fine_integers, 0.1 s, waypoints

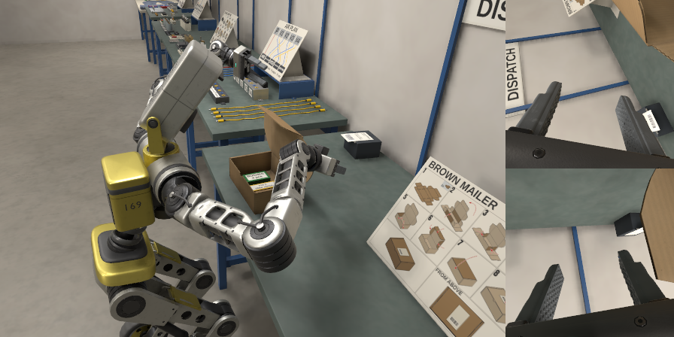R 482 -221 198, 82 30 -49, -36 93 -2, 61. L 466 207 362, 47 -83 -29, 16 40 -90, 61. Base. Camera -143 -995 724, 38 79 -48, 90 -43 1
48231,-22072,19842,-3952,20562,1982,6101,46621,20668,36213,-1826,21842,-14766,6078,0,0,0

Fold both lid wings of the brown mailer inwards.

48279,-22043,19761,-3956,20564,1986,6101,49278,23143,35165,-197,21462,-12082,6078,-18,-1,-1
